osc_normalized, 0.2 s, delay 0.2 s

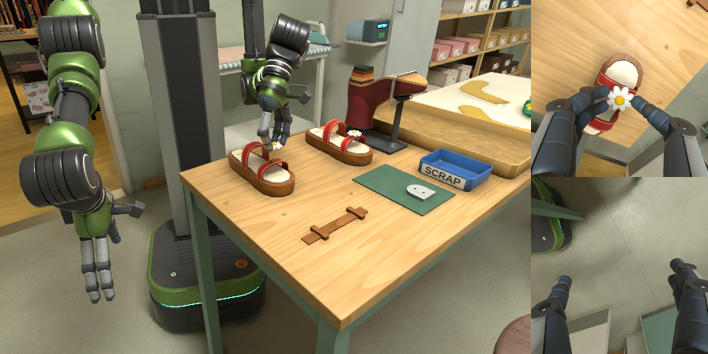R 661 -164 2, 0 0 -100, 100 0 0, 126, tips 0 -75 146, 12 74 147, -12 74 147. L 463 197 123, 0 0 -100, 75 -66 0, 28, tips 0 24 145, 12 -21 147, -12 -21 147. Base. Camera 1189 25 455, -85 17 -50, 21 98 -1

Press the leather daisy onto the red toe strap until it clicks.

[0.000, 0.000, 0.000, 0.000, 0.000, 0.000, -1.00, 0.000, 0.000, 0.000, 0.000, 0.000, 0.000, 0.000, 0.000, 0.000, 0.000, 0.000, 0.000, 0.000, 0.000, 0.000, 0.79, 0.000, 0.000, 0.000, 0.000, 0.004, -0.010, 0.000, 0.004, -0.009, 0.000, 0.000, 0.000]
